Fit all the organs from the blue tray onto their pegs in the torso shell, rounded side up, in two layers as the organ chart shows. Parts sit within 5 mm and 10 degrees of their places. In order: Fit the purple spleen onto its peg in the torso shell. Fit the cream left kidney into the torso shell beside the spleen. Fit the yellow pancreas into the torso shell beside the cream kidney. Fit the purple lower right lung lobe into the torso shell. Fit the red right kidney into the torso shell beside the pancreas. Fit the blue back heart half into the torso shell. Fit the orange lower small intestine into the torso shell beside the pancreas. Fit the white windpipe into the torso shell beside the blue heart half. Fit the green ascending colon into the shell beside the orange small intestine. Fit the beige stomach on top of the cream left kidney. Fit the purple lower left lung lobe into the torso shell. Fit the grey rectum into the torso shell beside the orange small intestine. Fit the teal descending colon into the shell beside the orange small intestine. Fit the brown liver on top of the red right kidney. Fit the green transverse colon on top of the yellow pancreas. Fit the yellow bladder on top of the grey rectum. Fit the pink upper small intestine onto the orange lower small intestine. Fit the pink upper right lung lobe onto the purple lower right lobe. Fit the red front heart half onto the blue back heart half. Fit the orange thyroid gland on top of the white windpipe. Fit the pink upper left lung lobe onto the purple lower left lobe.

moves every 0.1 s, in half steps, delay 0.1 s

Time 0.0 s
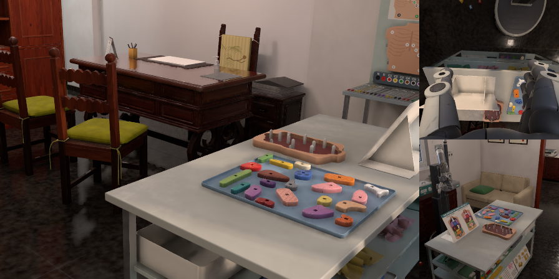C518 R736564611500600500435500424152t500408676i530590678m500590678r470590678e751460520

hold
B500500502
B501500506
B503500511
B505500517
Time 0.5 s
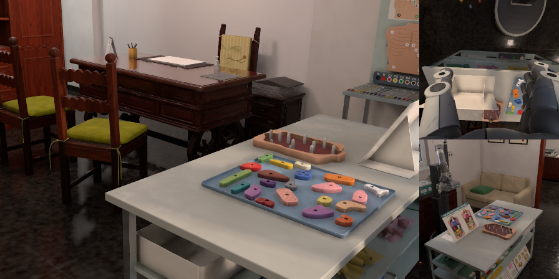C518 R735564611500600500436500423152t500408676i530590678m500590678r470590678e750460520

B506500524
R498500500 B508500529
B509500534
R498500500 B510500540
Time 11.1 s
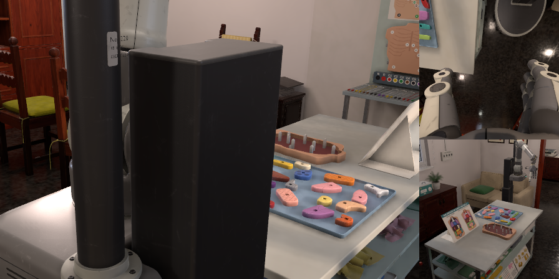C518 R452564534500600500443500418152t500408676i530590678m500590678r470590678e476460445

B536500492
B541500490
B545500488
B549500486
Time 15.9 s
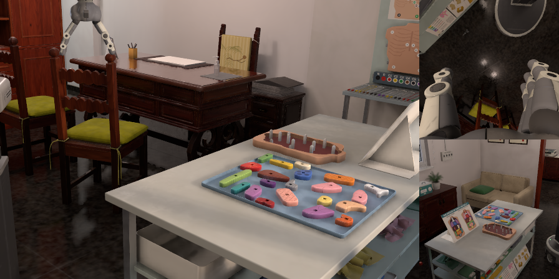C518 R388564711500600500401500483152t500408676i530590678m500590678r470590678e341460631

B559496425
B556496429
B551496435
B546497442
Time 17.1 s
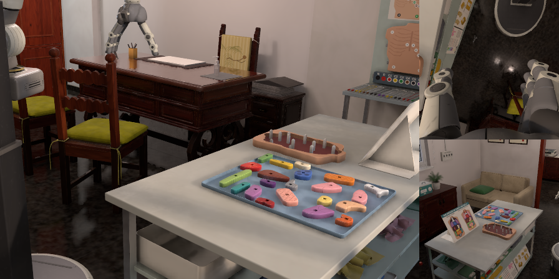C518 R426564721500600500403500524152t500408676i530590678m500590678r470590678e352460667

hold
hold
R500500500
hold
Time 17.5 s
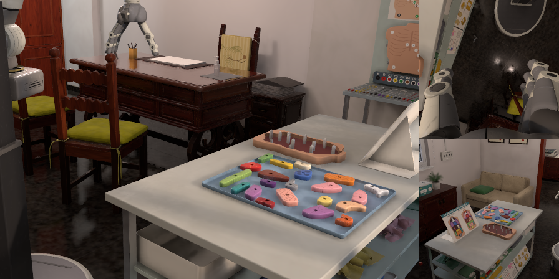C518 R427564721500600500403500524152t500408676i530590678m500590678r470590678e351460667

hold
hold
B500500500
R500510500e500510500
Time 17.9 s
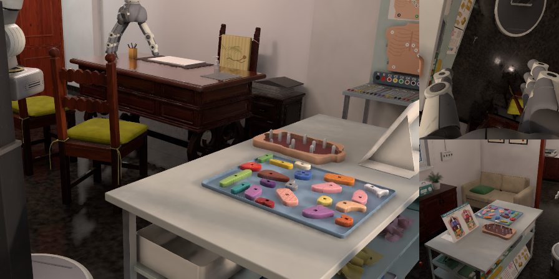C518 R427564721500600500403500524152t500408676i530590678m500590678r470590678e352460667

R500526500e500526500
R500540500e500538500
R500550500e502542500
R500550500e504542499
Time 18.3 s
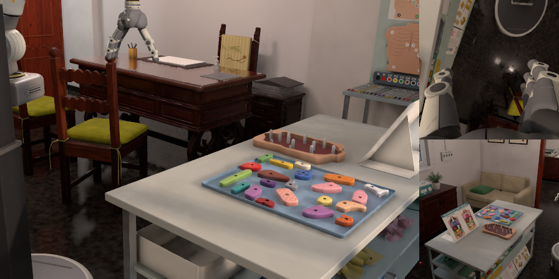C518 R427571721500600500403500524152t500408676i530590678m500590678r470590678e352465667

R500542500e502540500
R500536500e498538500
R500530500e496538501
R500518500e494530501
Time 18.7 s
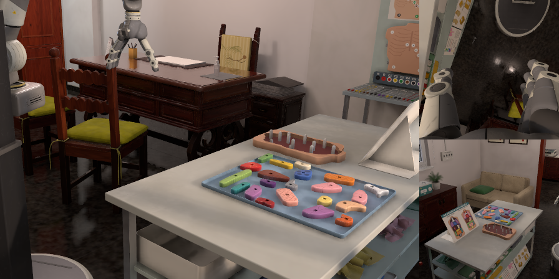C518 R427580721500600500403500524152t500408676i530590678m500590678r470590678e352474667

hold
hold
hold
hold
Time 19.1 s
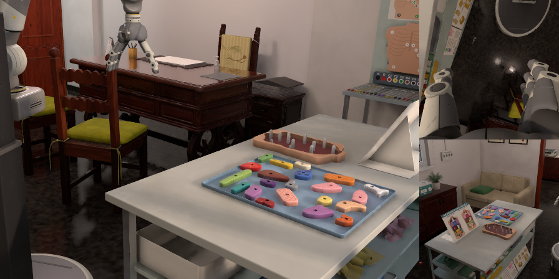C518 R427581721500600500403500524152t500408676i530590678m500590678r470590678e351477667

hold
B501500498
B505500492
B509500484
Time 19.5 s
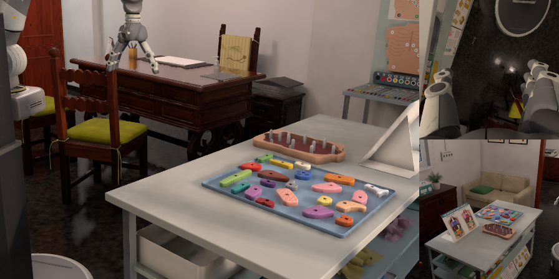C518 R427581720500600500403500525152t500408676i530590678m500590678r470590678e352477667

B514500479
R500500500 B518500473
B522499466
B526499459
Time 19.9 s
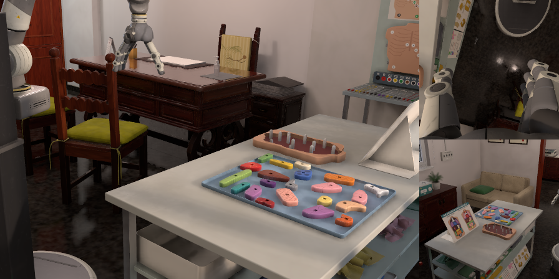C518 R435581718500600500406500533152t500408676i530590678m500590678r470590678e354477670

B529499455
B533499449
R500500498 B536498441
B539498435
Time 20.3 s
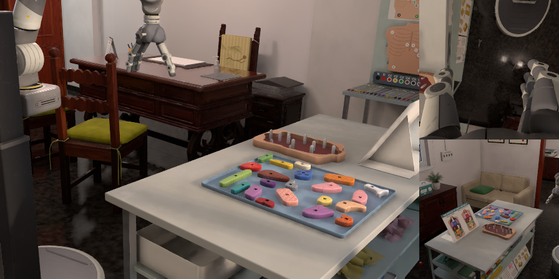C518 R448581712500600500412500547152t500408676i530590678m500590678r470590678e361477677

B541498432
B543497428
R502500500 B545497423
B547497422
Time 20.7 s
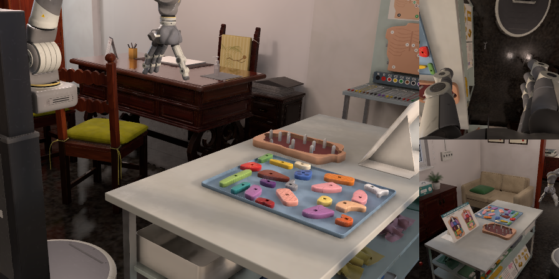C518 R464581700500600500424500565152t500408676i530590678m500590678r470590678e372477685

B548496420
B549496417
B548496419
B549496418
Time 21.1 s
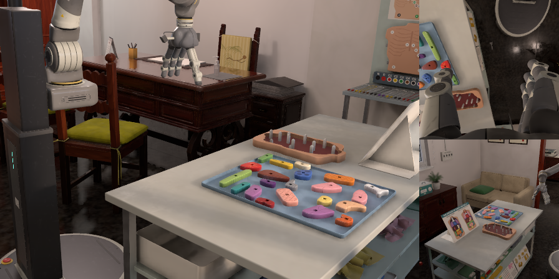C518 R480581682500600500442500582152t500408676i530590678m500590678r470590678e386477691

B548496419
B547496421
B546496423
B544496427
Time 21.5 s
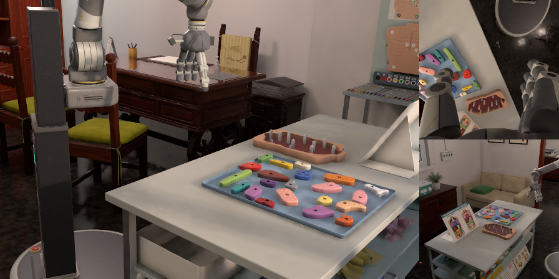C518 R491581661500600500465500594152t500408676i530590678m500590678r470590678e402477693

B542497431
B540497436
B538497439
B534497444
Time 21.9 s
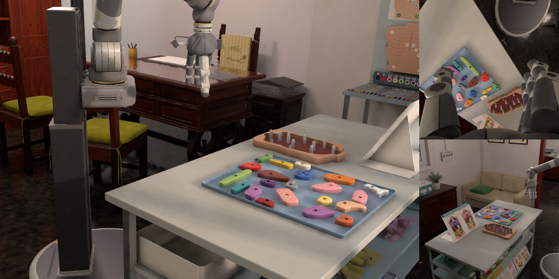C518 R495581641500600500486500599152t500408676i530590678m500590678r470590678e416477691

B530498451
R498500500 B527498459
B524498465
R500500502 B520499471
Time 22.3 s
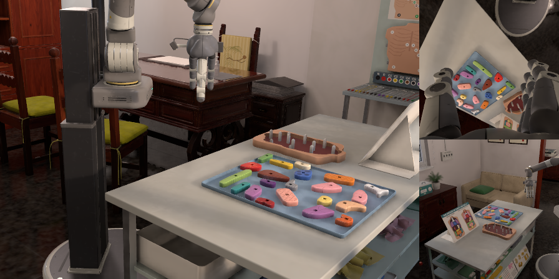C518 R495581627500600500502500600152t500408676i530590678m500590678r470590678e425477688

B515499479
B511499483
R500500502 B506499489
hold
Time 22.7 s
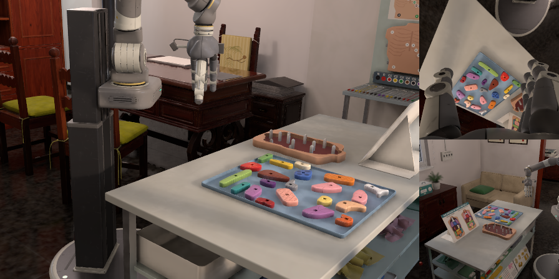C518 R496581621500600500508500600152t500408676i530590678m500590678r470590678e431477686

hold
hold
hold
hold
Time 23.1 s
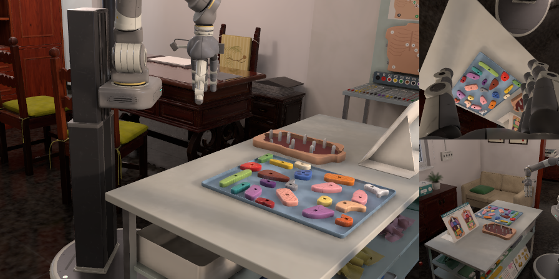C518 R496582621500600500508500600152t500408676i530590678m500590678r470590678e431477686

hold
hold
hold
hold
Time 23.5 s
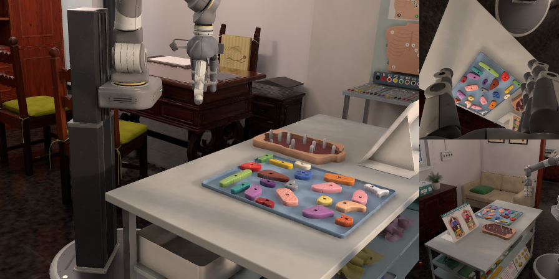C518 R496582621500600500509500600152t500408676i530590678m500590678r470590678e431477686

B504500498
B516500492
B531500486
B544500485
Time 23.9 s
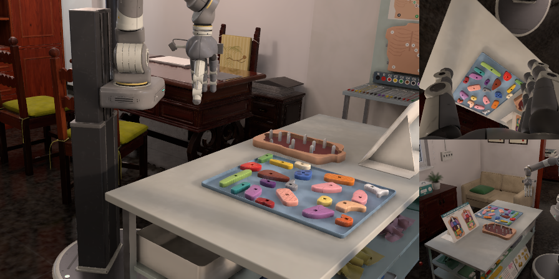C518 R495581618500600500511500599152t500408676i530590678m500590678r470590678e433477686

B549500483
B548500481
B540501484
B527501491
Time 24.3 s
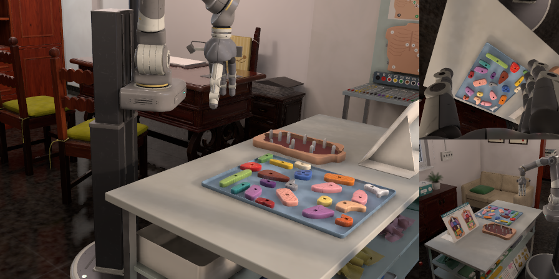C518 R511582608500600500519500598152t500408676i530590678m500590678r470590678e451477681

hold
hold
hold
hold
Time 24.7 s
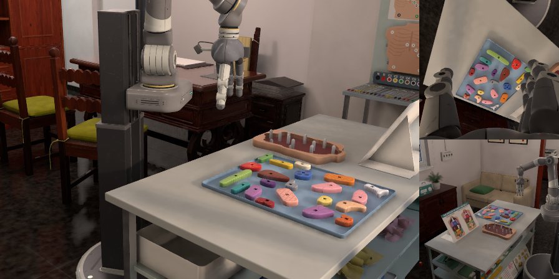C518 R515581607500600500519500598152t500408676i530590678m500590678r470590678e457477679

hold
hold
hold
hold
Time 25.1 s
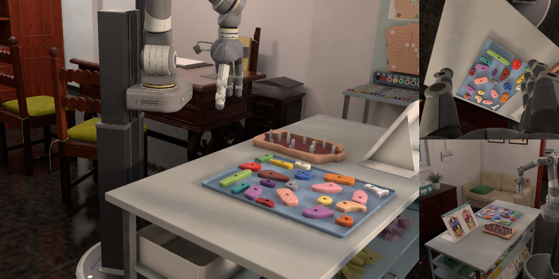C518 R514581607500600500520500598152t500408676i530590678m500590678r470590678e457477680

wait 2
Ri500501500r500501500 B500500500
Ri500507497r500507497
Ri500517491r500517491
Ri500522487r500522487
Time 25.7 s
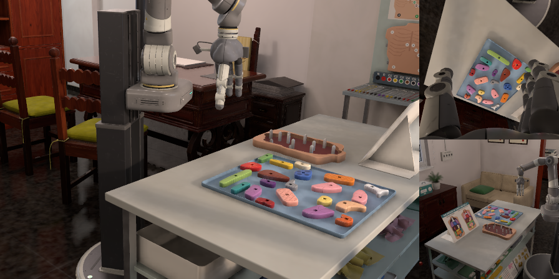C518 R514582607500600500520500598152t500408676i530592678m500590678r470592678e457477680

Ri500517490r500517490
Ri500516489r500516489
Ri500511492r500511492
Ri500509492r500509492
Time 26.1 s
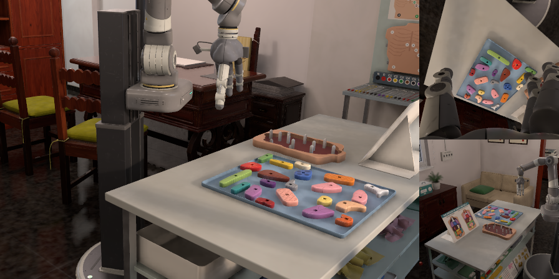C518 R514582607500600500520500598152t500407676i530615664m500590678r470615664e457477680

hold
R506500499500502500500
R528498498501506504500i500502499r500502499
R554496497501512508500i500500501r500501500
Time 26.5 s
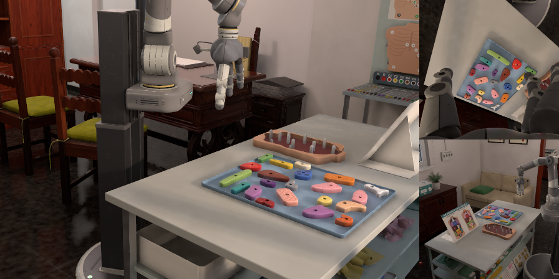C518 R514582607500600500520500598152t500407676i530623657m500590678r470623657e457478679

R582498493503520510500i500500501
R600498493504524512500
R606504492504526514500
R604514494506526513500i500501499
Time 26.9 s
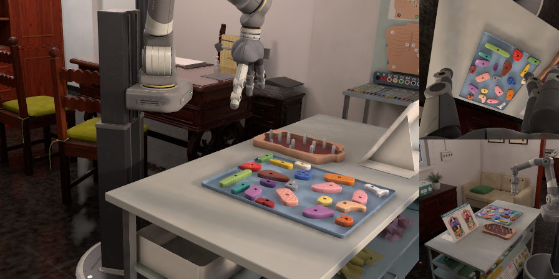C518 R530581606493600503534500594152t500407676i530624658m500590678r470625657e464483666

R598534493506522511500i500502498
R590552492505520509500
R586564495505520509500
R582564495505520507500
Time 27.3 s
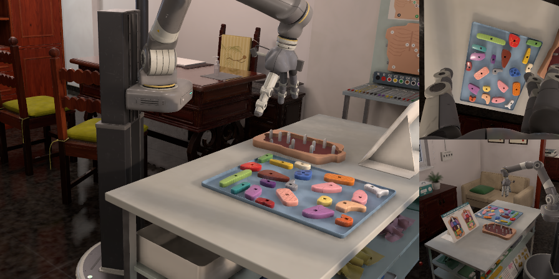C518 R552587604484598510550500586152t500407676i530623659m500590678r470625657e483497651

R578562494505518505500
R568554493503516506500
R552542495503512504500
R536528497502508502500
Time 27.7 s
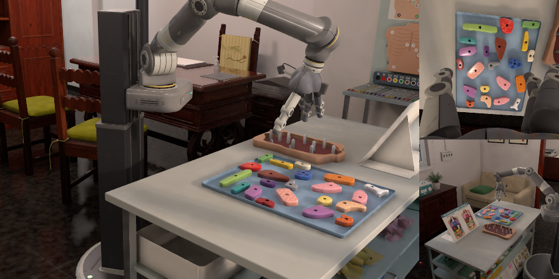C518 R569601604480597516562500578152t500407676i530623659m500590678r470625657e501515644

R516512498
hold
hold
hold
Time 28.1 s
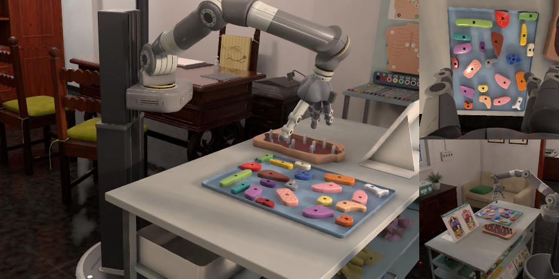C518 R574605603479596518565500576152t500407676i530623659m500590678r470625657e506521643

R494500501498514498500t500505500i500502498m500495500e481490492
R484500504496530497500t500512500m500488500
R475498507495544495500t500511500m500489500
R471500510493552493500t500510499m500490499
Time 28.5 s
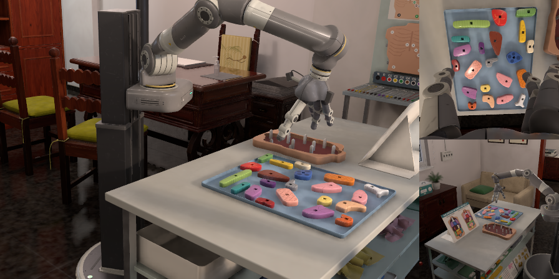C518 R572605603482597518573501568147t500413677i530622659m500584679r470625657e502518642

R469506510491556493500t500508499m500490499
R467512510491558495500t500507500m500489500
R469528510491558495500t500506500m500488500
R471542510490556497500t500507500m500487500
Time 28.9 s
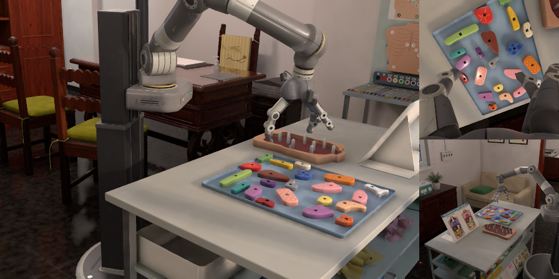C518 R566606606494598517595500532122t500425676i530622660m500570678r470625657e491507644

R471554510490554499500t500507500m500488500
R473562510492550499500t500508499m500488500
R475564509492548499500t500508499m500488500
R477564509492548501500t500509500m500488500
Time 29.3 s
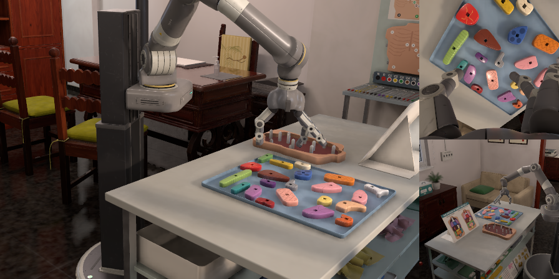C518 R560618608501599511600500491099t500432676i530622660m500555678r470625657e487502648

R477564511492546501500t500509500m500490500e507500505
R477564509492546503500t500510500m500495500e511502505
R477560509492544503500t500510500m500496500e519504506
R481554509492540503500t500510500m500498500e521504507
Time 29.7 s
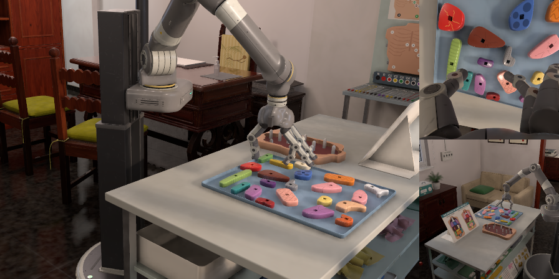C518 R555632609502600505590500456077t500442676i530622660m500542678r470625657e488502649

R485542506494530503500t500512500
R488528504496520503500t500503500m500494499
R494514503498510500500t500512498i500499500m500479495r500497503
Rt500501500i500503497m500499500r500499500
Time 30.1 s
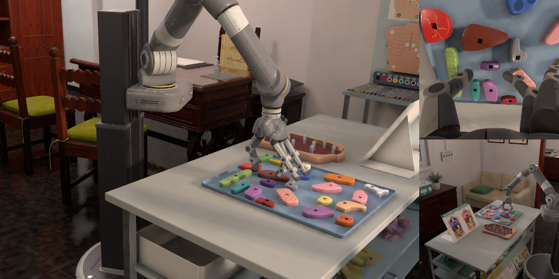C518 R551642610500600500576500436063t500453676i530622660m500540678r470625657e493503650

Rt500503500i500505496m500507501r500500499
R500500500i500503497r500502498
Ri500504496
R505500507500502502500i500502498
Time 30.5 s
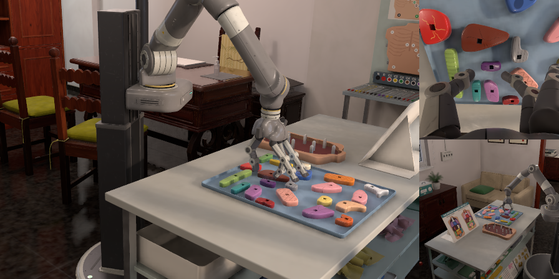C518 R551642611501600500576499435058t500457676i530623659m500538677r470624657e493503650

R512500513500504502500
R514500512500504502500
R509500509500504500500
R505500505
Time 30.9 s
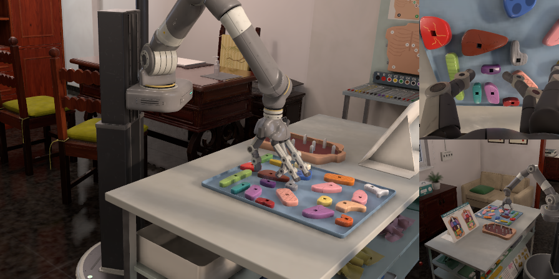C518 R553642613499600500574500433059t500457676i530625657m500540678r470625657e495503651

hold
hold
R500500500
R500502500
R500510500
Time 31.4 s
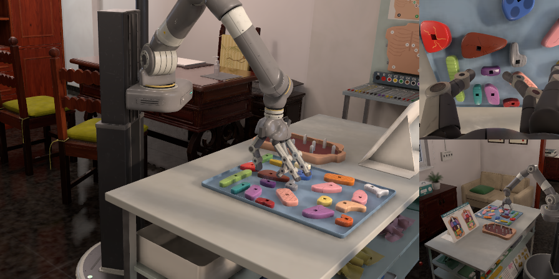C518 R553642613500600500573500432059t500457676i530625657m500540678r470625657e495503651

R502518500
R502526500
R500526500
R498522500
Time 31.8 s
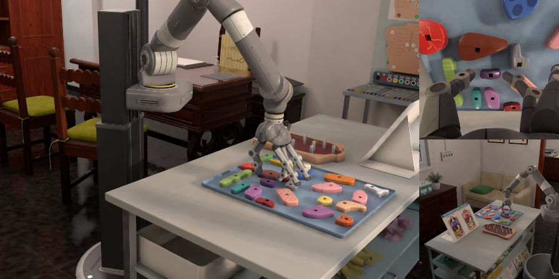C518 R554647613500600500574500432059t500457676i530625657m500540678r470625657e496505650

R500516500
R500508500
hold
hold
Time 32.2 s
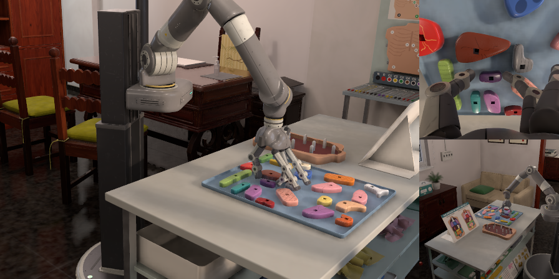C518 R554650613500600500573500432059t500457676i530625657m500540678r470625657e498507649

Rt500504500m500496500
R500502500t500505500
Rm500496500
R500500502t500505500m500496500
Rt500505500m500496500
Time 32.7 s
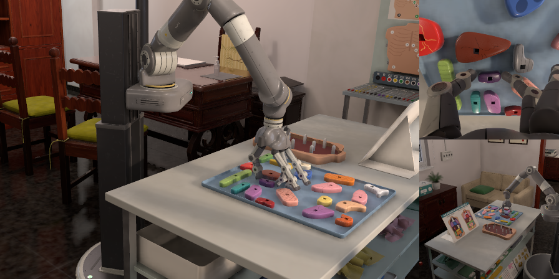C518 R553650613500600500573500432054t500460676i530625657m500537678r470625657e498507649

Rt500505500m500496500
R500498500t500505500m500496500
R500494500t500504499i500498502m500493499r500498502
R500484500t500509498i500493506m500486497r500493506
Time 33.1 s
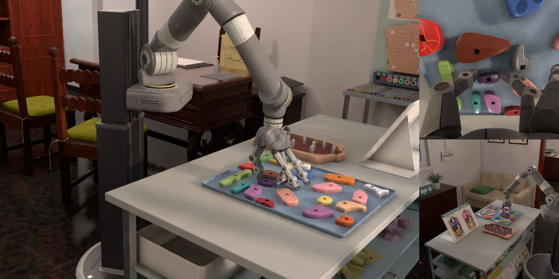C518 R554650614500600500574500432043t500466676i530625657m500533678r470625657e498507649

R501474504t500514496i500493506m500480494r500493506
R504458514t500513497i500492506m500483495r500492506
R510446529t500511498i500492506m500487497r500492506
R518450546500502502500t500498503i500507494m500505505r500507494
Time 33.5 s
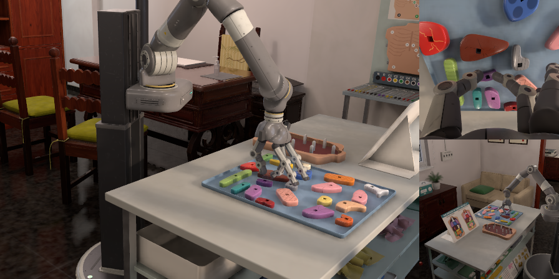C518 R554644615500600500574500432013t500478673i530617663m500514673r470618663e496503651

R513474535t500498504m500507506
R506494513t500499503m500504505
R500502500500500500500t500502501m500498501
Rt500505500m500495500
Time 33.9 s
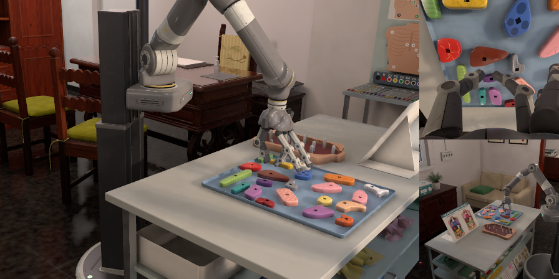C518 R556637621499600500573500432015t500478676i530623658m500517678r470623658e496499657

Rt500505500m500495500
Rt500505500m500495500
Rt500505500m500495500
R498498498t500497500m500506500
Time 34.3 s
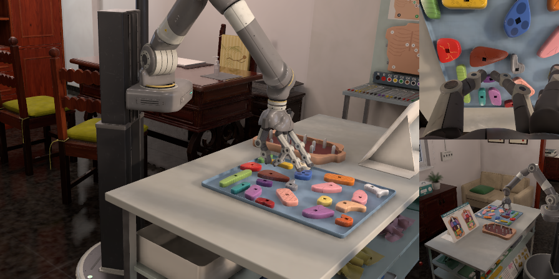C518 R556637621500600499573500432004t500484676i530624657m500511678r470624657e496499657

R493494491t500487500m500516500
R487492482t500478500m500524500
R485494478t500474500m500527500
R487498482t500478500m500522500
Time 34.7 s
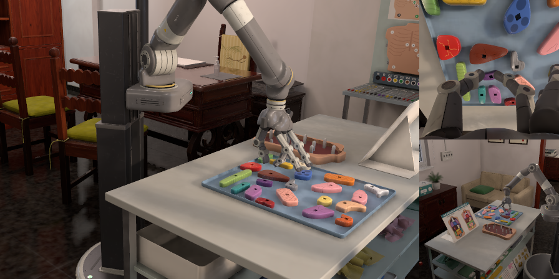C518 R555636619499600499573500432026t500475676i530624657m500524678r470624657e495499657

R492500489
hold
hold
Rt500498500
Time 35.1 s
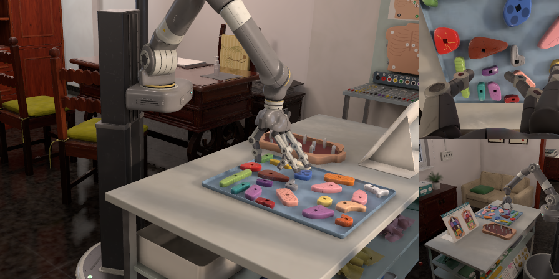C518 R553636617500600500573500432067t500454676i530624657m500545678r470624657e493499656

R500502500500498500500t500503500m500496500
R493512495502486500500t500508499i500498501m500488498r500498502
R487522490502472498500t500503500i500501500m500497500r500501500
R488526489500470498500t500510499i500499501m500487498r500498502
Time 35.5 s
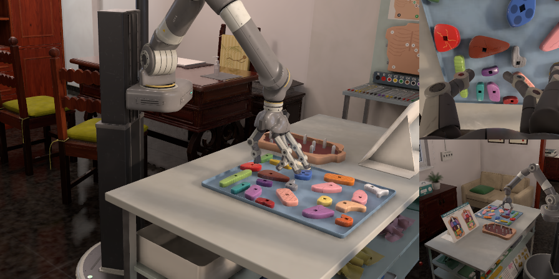C518 R552638616500600500578500437058t500457676i530623658m500539677r470624658e493499655

R493526495500476500500t500499500i500502499m500503501r500501499
R498518498500488500500
R500506498500496500500
hold
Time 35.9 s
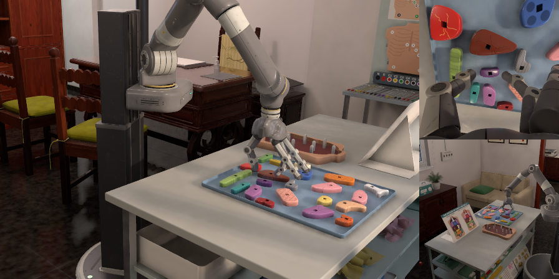C518 R551643615500600500586500449058t500458675i530625657m500539678r470622659e493502651

R500498502
hold
hold
R496508499
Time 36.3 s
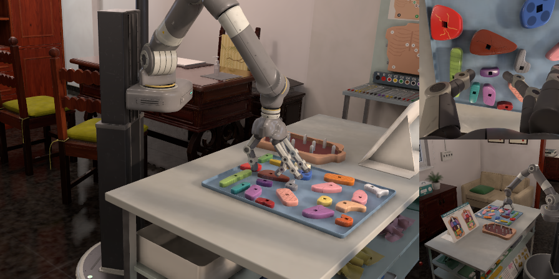C518 R551642615500600500586500450060t500457675i530625657m500541678r470622659e493502651

R494518497498500500500
R496526499
R498528500
R498524500
